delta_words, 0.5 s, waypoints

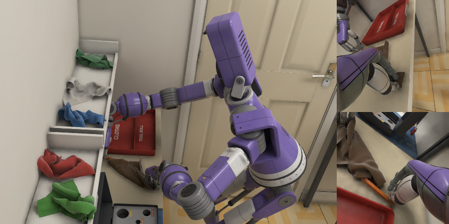R -178 1274 1357, -5 100 1, -10 0 -99, 0, tips 15 42 123, 22 56 125, 4 53 124, -13 56 122. L 62 1289 1204, 0 100 0, 55 0 -84, 6, tips 15 -35 124, 21 -55 125, 4 -57 125, -13 -51 122. Base. Camera 1305, 6 59 80, 100 -9 0

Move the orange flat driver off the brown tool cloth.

R right 0 open 21t500487501i499508501m500511501r500509500 L down 1 tipaway 0 open 1t500500500i499500500m500500500r500500500 B500500500
